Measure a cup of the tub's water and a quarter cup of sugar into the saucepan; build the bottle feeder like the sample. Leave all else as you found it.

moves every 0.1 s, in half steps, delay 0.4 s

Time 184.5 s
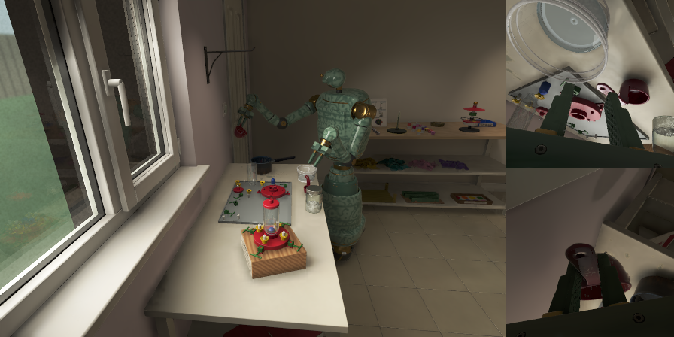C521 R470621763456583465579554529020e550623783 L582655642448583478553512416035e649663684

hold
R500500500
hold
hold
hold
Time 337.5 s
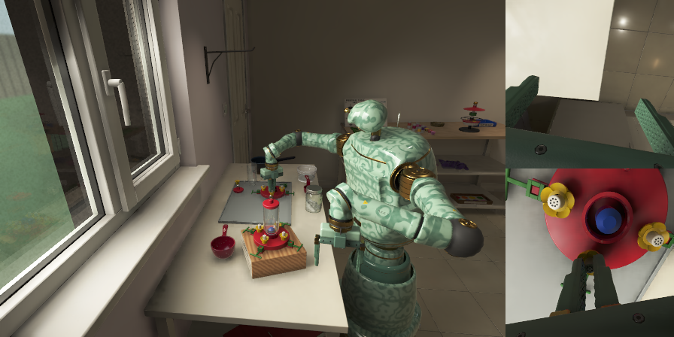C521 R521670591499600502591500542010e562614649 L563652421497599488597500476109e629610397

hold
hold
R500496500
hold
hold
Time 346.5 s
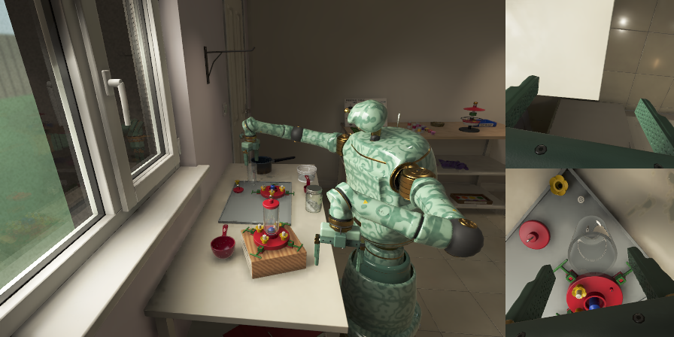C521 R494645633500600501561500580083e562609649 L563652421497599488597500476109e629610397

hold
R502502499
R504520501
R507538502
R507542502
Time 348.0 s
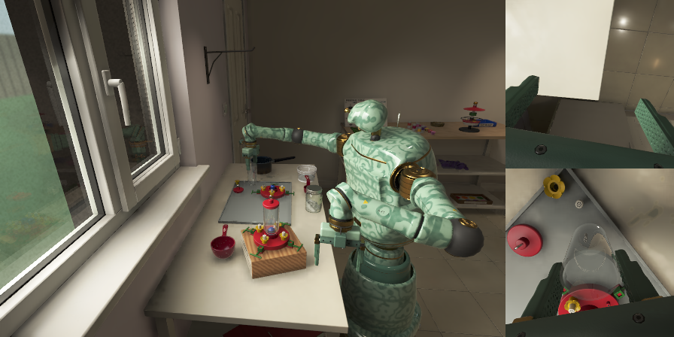C521 R494654635500600500556500583057e563612650 L563652421497599488597500476109e629610397

R531410464500468500500
R549424446500448500500
R564444432500434500500
R572466425500428500500e521480517
R574484423499428498500e518482513
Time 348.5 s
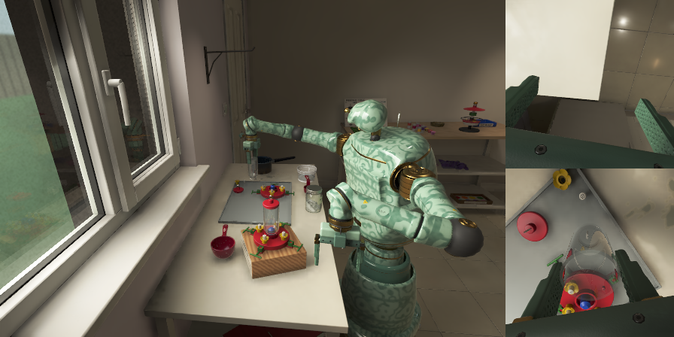C521 R496641632500600500549500587057e563608650 L563652421497599488597500476109e629610397

R571500421499428496500e510492507
R568514424499430498500e502500501
R552534443499446498500
R532546466498468499500
R516534485498486499500
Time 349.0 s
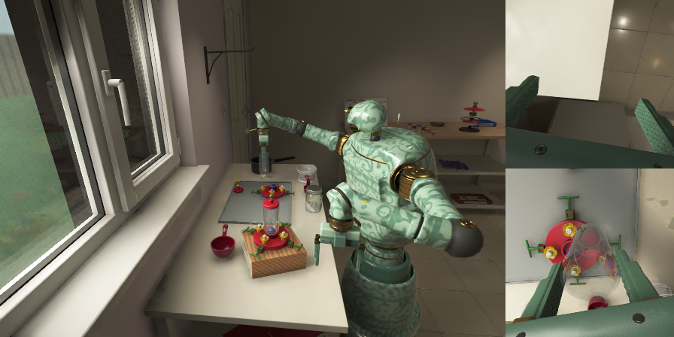C521 R513631613499600501490499600057e568602653 L563652421497599488597500476109e629610397

R507512496
R502500499500498500500
hold
hold
R501510502
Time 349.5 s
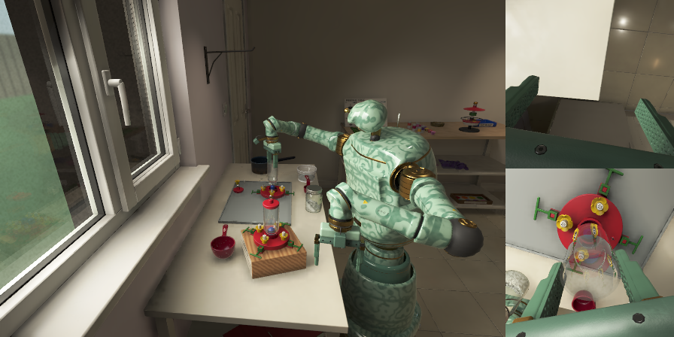C521 R523639603500600500457500590057e568605654 L563652421497599488597500476109e629610397

R501520502
R499526502
R500524500
R502520499
R500516500
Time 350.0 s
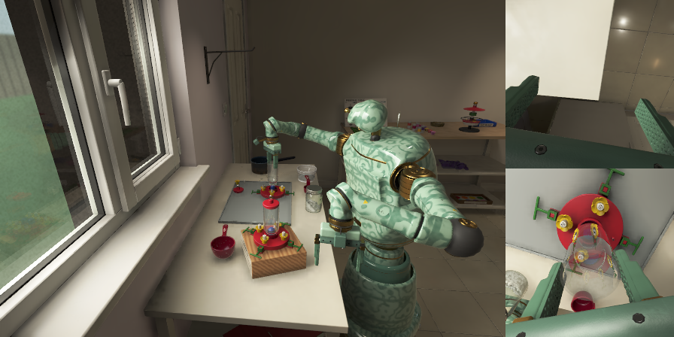C521 R523640603500600500457500590057e569605654 L563652421497599488597500476109e629610397

R500512500
R500508500
R502508499
hold
hold
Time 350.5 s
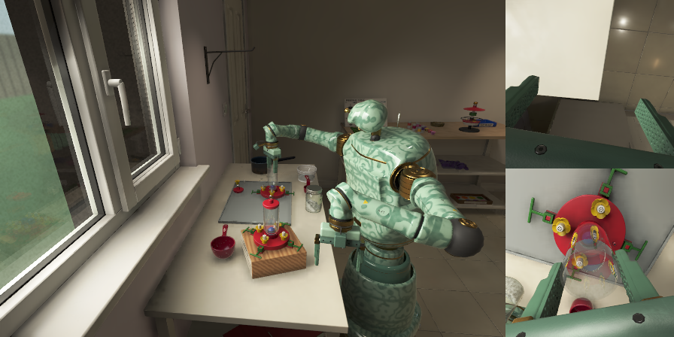C521 R522646603500600500457500590057e569608655 L563652421497599488597500476109e629610397

R502508499498548501500
R500510500498596501500
R502510499498616501500
R502510499498618501500
R501510498498618501500
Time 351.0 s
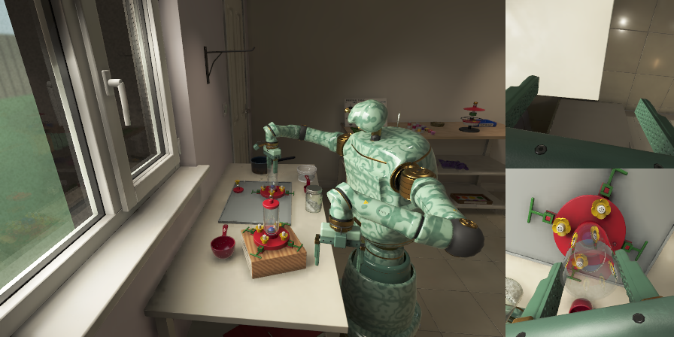C521 R522646603500600501460499592057e569608655 L563652421497599488597500476109e629610397

R501510498498618501500
R501510498500618500500
R499510498500618500500
R500510500500620500500
R500510500500618500500
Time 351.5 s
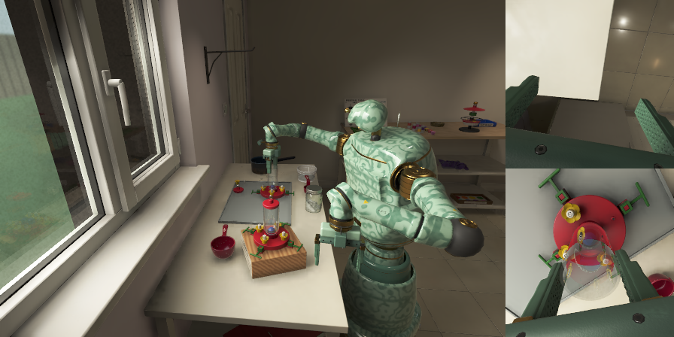C521 R522646603500600501552499586057e570605655 L563652421497599488597500475109e629610397

R500510500500618500500e505486503
R500510500500618500500e504482501
R498510501500620500500e505488503
R498510501500620500500
R498510501500618500500
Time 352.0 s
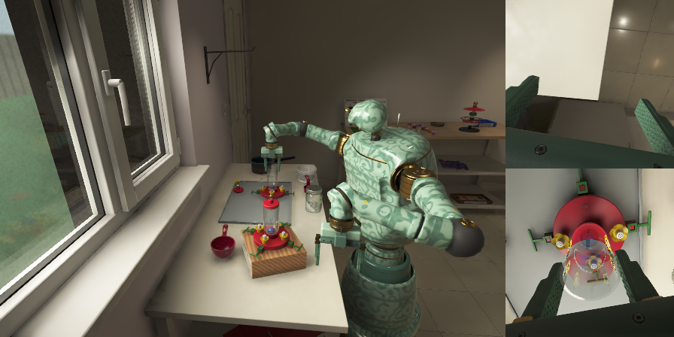C521 R523646603500600500599500483057e570603655 L563652421497599488597500476109e629610397

R498510501500618500500
R499510502499618498500
R499510502499618498500
R499510502499618498500
R501510504499618498500
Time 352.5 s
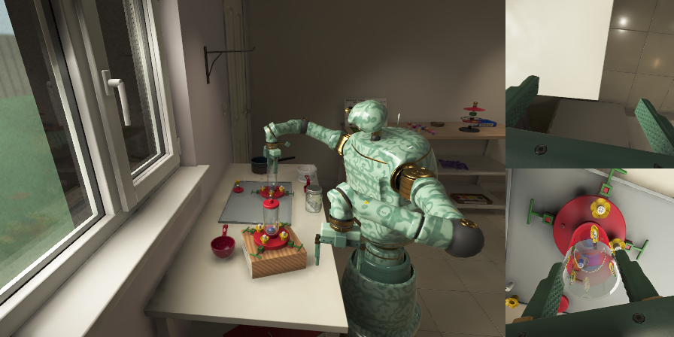C521 R523646603500600500531500405057e571599656 L563652421497599488597500476109e629610397

R501510504499620498500
R501508504499610498500
R501504504499570498500
R501500504499528498521
hold
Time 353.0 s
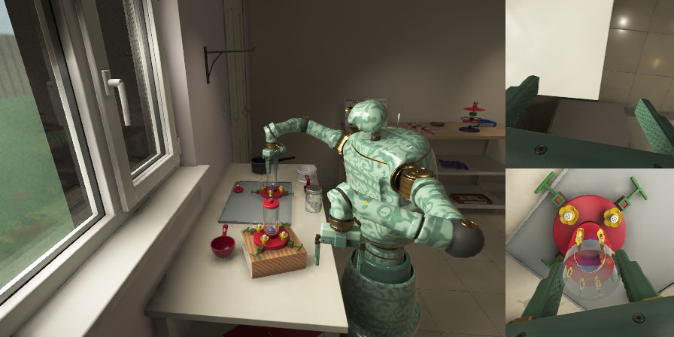C521 R522647602499600500430500428057e572596655 L563652421497599488597500476109e629610397

hold
hold
R502498499500492500500
R502498499500452500500e502498501
R502500499498408501500
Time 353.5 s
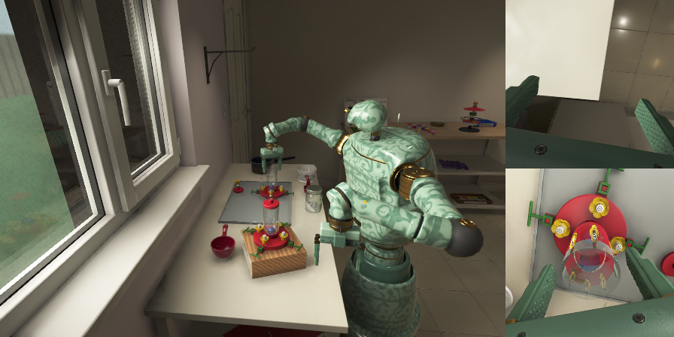C521 R522647603500600500407500463078e572595655 L563652421497599488597500475109e629610397

R502500499498386501500
R501500502500384500500
R500500500501384502500
R502500499500384500500
R502498499500384500500
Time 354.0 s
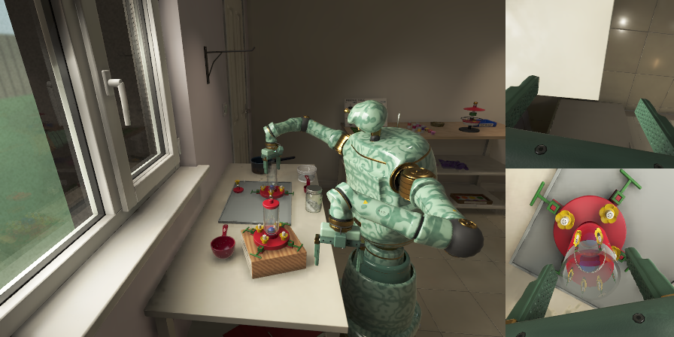C521 R522647603500600500425500434078e572595655 L563652421497599488597500476109e629610397

R500498500500382500500
R501500502501382502500
R501500502500384500500e501506502
R502500499500384500500
R502500499500384500500
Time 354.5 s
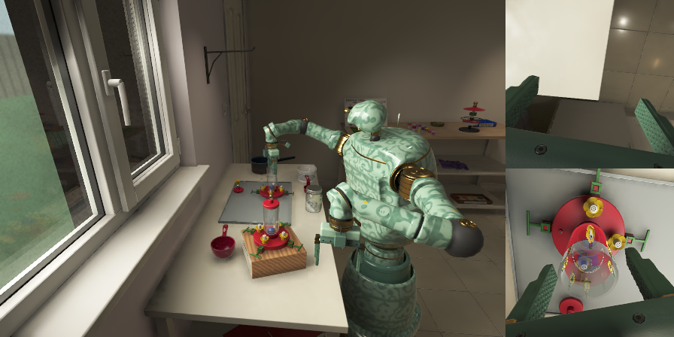C521 R522646603500600500534500406078e571599656 L563652421497599488597500476109e629610397

R500500500500384500500
R500500500498384501500
R502500499498382501500
R502498501501384502500
R500498500501384502500
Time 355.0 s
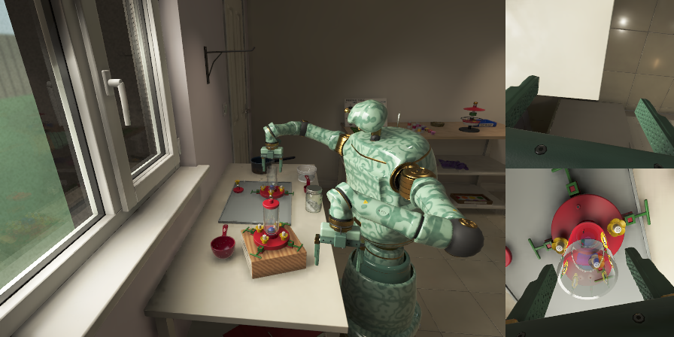C521 R522647603501600500599499486078e571602655 L563652421497599488597500476109e629610397

R500500500500384500500
R500500500500384500500e501508502
R500500500498384501500
R502498499498382501500
R502500501500392500500
